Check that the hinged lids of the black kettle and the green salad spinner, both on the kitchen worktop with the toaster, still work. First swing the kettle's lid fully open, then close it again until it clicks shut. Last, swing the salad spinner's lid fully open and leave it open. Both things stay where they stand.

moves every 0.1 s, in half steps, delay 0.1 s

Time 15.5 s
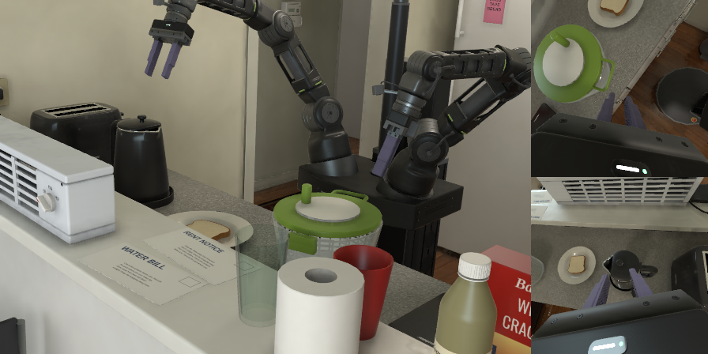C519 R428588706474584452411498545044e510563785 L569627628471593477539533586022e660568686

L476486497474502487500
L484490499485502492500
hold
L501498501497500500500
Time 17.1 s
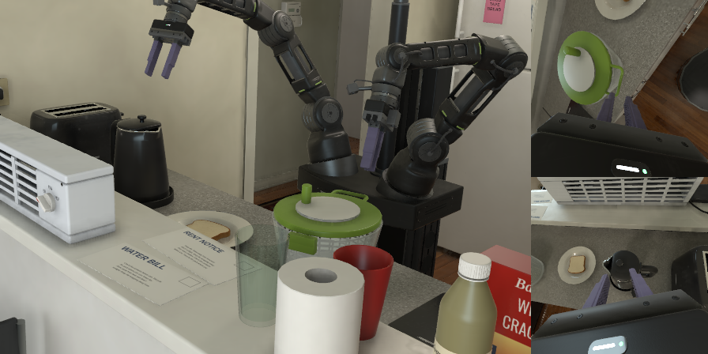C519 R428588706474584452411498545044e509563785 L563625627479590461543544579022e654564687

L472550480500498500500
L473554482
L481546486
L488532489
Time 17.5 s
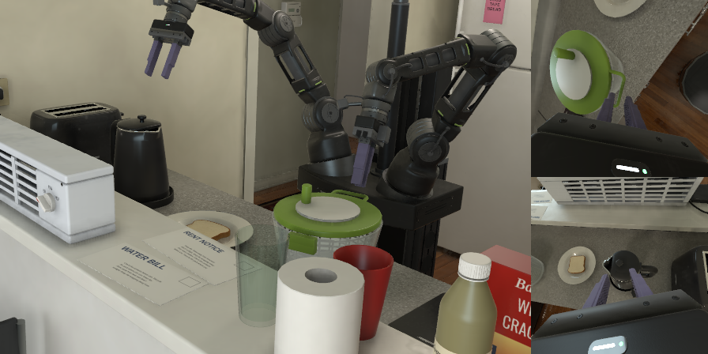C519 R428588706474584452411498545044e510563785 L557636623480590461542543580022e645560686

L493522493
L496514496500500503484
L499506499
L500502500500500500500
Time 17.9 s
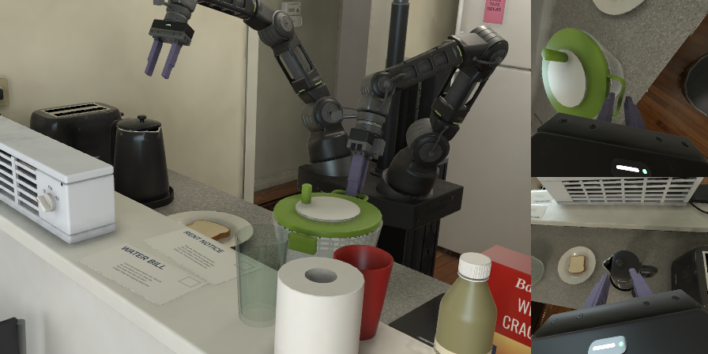C519 R428588706474584452411498545044e510562785 L555641621479590461542544580022e642559686

hold
hold
hold
hold
L501484501497500500500
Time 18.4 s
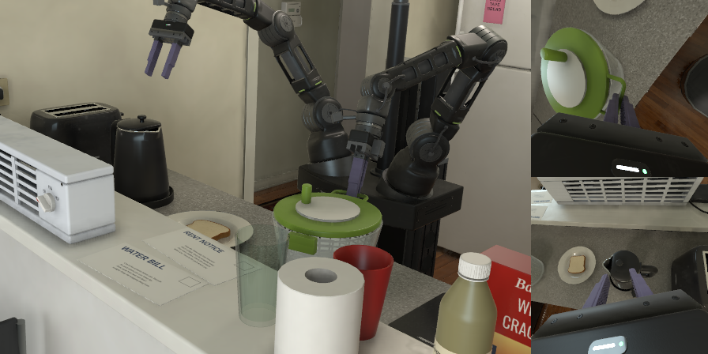C519 R428588706474584452411498545044e510563785 L555641621480590461541543580008e641559686

L500466500495500503500
L497444497493502505500
L495426493490502505500
L494414486489502506500
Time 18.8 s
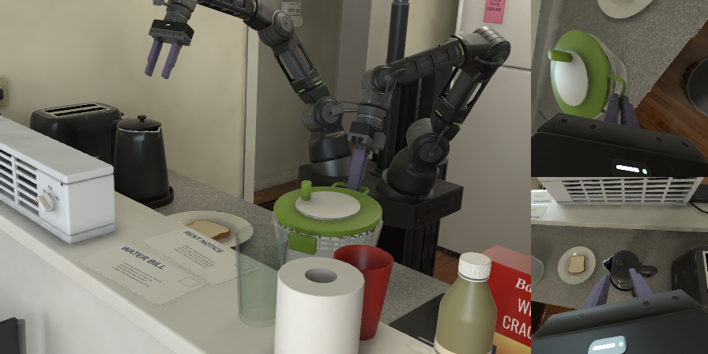C519 R428588706474584452411498545044e510563785 L555632621478588458540547578008e645560687

L489406479486502506500
L484402470485500508500
L481404464486500506500
L479408457486500506500
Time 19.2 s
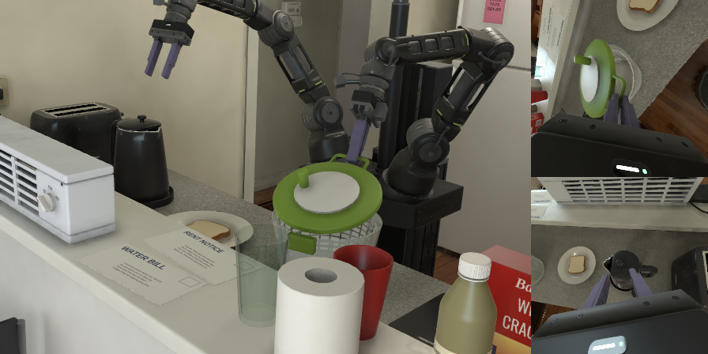C519 R428588706474584452411498545044e509563785 L552612615474583450538556573008e645560687

L474412451485500508500
L473418444485500508500
L471422439485500508500
L468428434485500508500
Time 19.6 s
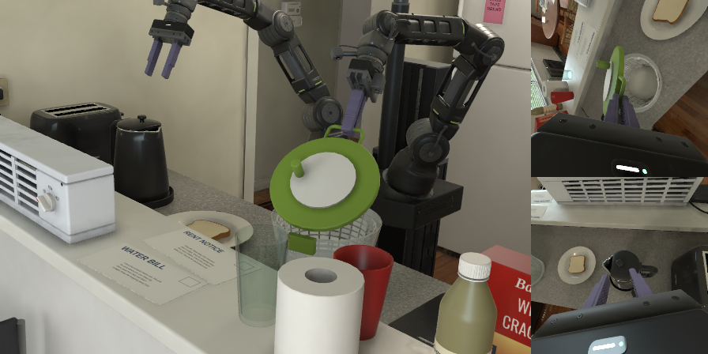C519 R428588706474584452411498545044e510563785 L546593604470576443535565568008e636557687

L466434430485500508500
L464442426485500508500
L463448421485500508500
L460454419485498508500
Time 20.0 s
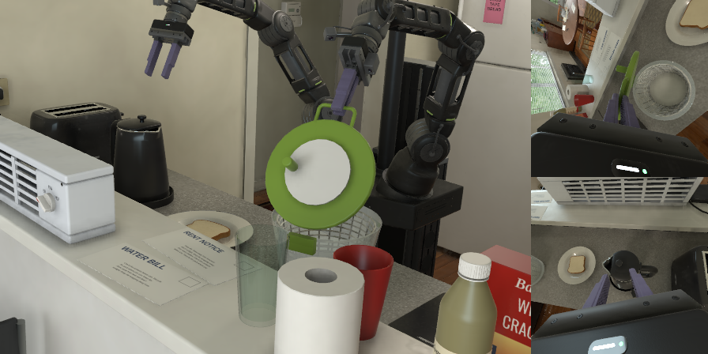C519 R428588706474584452411498545044e510562785 L538579588466569436532573561008e620556685

L460462416485498508500
L459470413484500509500
L459478413484500509500
L464486423488500508500
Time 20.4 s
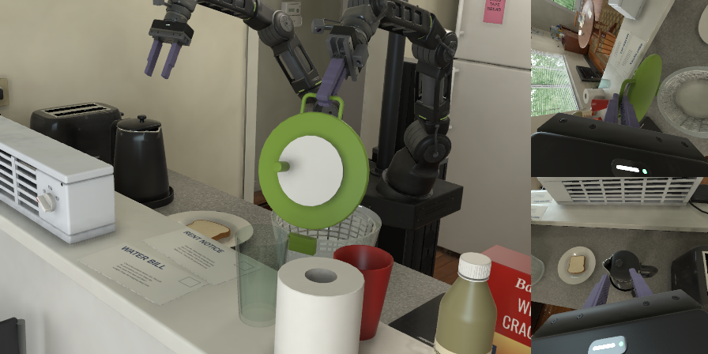C519 R428588706474584452411498545044e510562785 L528572569463560429528580553008e603560677

L471492439489500506500
L481496459
L490498475495500503500
L495498488
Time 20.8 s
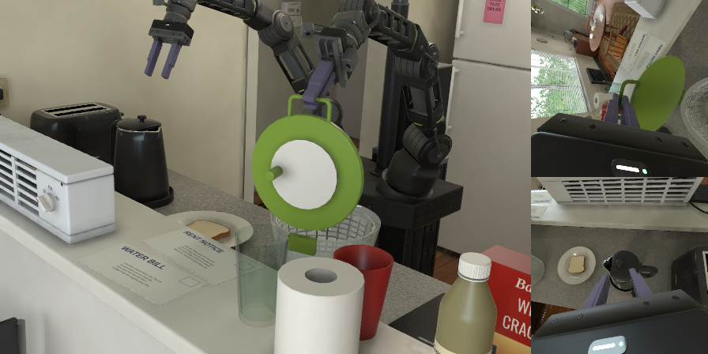C519 R428588706474584452411498545044e510562785 L522571557461554426525584548008e595567670

hold
hold
L503498500499500501511
hold
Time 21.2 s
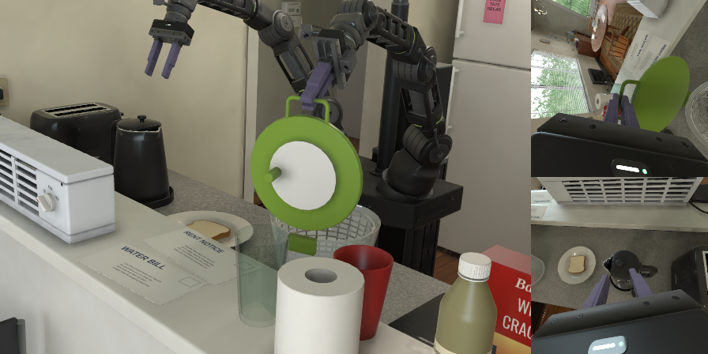C519 R428588706474584452411498545044e510562785 L521571556460553425525585547008e595567670

hold
hold
L503498505
L509490516
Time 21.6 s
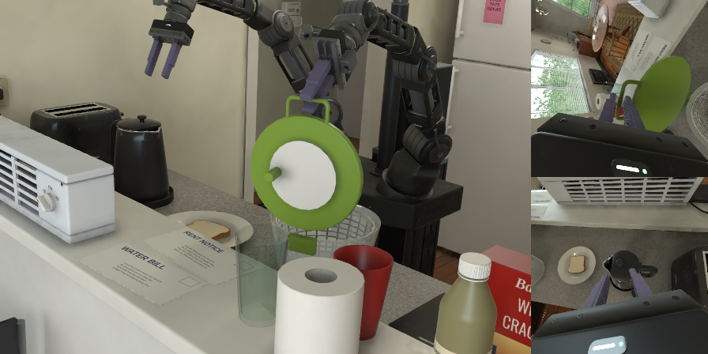C519 R428588706474584452411498545044e510562785 L521571556460553425524585547019e595566671

L517478529
L527464551
L537454567501500499540
L541448574501498499540
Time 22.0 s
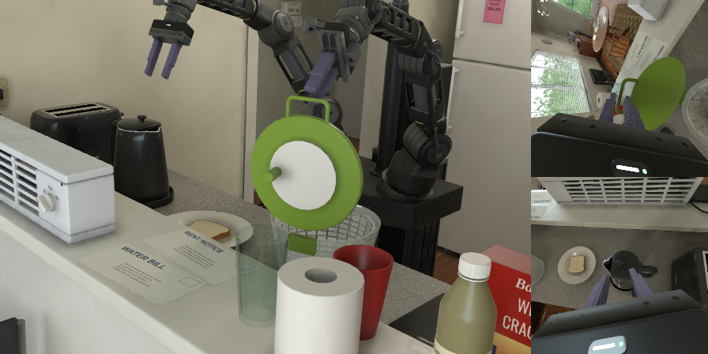C519 R428588706474584452411498545044e510562785 L525565564460553425524585547019e603560678

L540448573500498500540
L533456562500500500540
L527468545501500499534
L516484525
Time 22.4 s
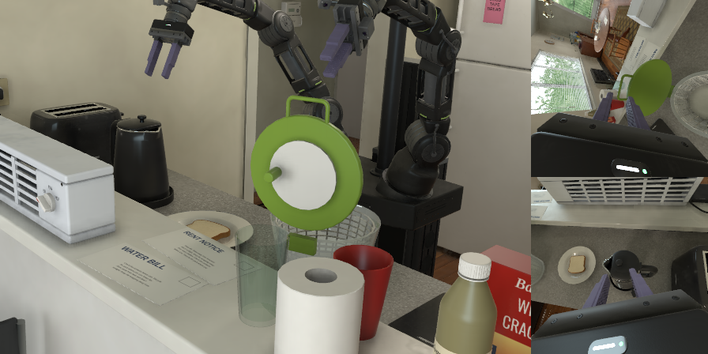C519 R428588706474584452411498545044e510563785 L533555578460552425524585546039e614556684

hold
hold
hold
hold
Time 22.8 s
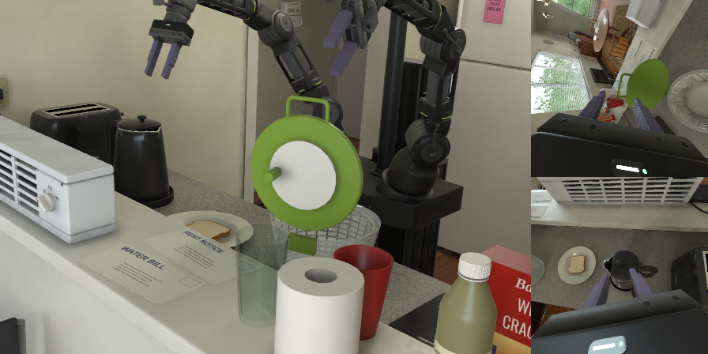C519 R428588706474584452411498545044e510562785 L534554580461553425525585547060e615556685

hold
hold
hold
hold
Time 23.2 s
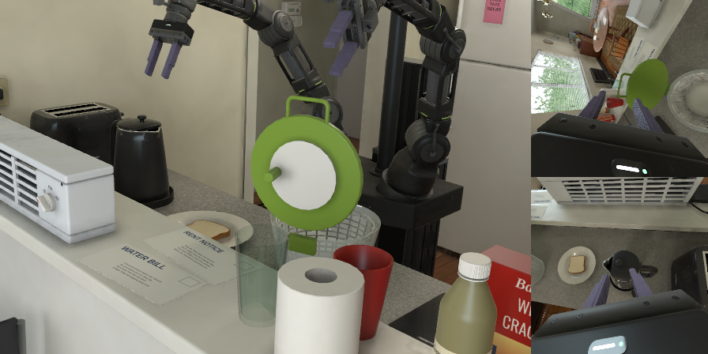C519 R428588706474584452411498545044e510562785 L534554580461553425525585547060e615556685

hold
hold
hold
hold
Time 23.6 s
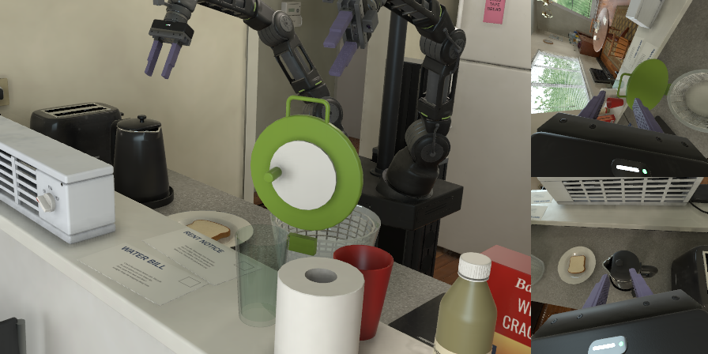C519 R428588706474584452411498545044e510562785 L534554580461553425525585547060e615556685

done
